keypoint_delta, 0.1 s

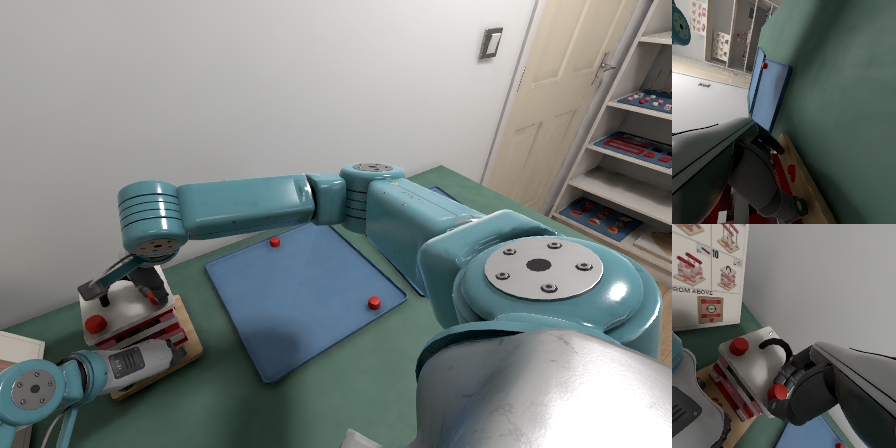R -297 414 357, 0 100 -1, -75 0 66, 18, tips 14 31 124, 24 64 125, 6 64 125. L -313 536 298, -28 86 43, -82 2 -58, 46, tips 10 -5 124, 13 -88 125, 6 -43 73. Base. Head -59 37. Camera 559, 0 60 80, 100 0 0

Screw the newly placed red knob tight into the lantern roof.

R498500499482500507518500498t503509498i499496499m500498499 L499509499504501499497503494t505500500i503501500m500500499 B500500500 E501500
